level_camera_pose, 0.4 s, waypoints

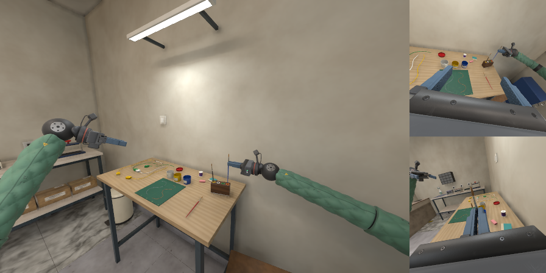R 144 296 733, -88 -2 47, 47 -1 88, 4. L -385 148 618, 77 36 52, 59 -13 -80, 110. Camera 492, 0 19 98, 100 0 0
R536574433412498547547499588004 L404537404577536552559487420110

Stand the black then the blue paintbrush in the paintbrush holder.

R536576434411498546546499589000
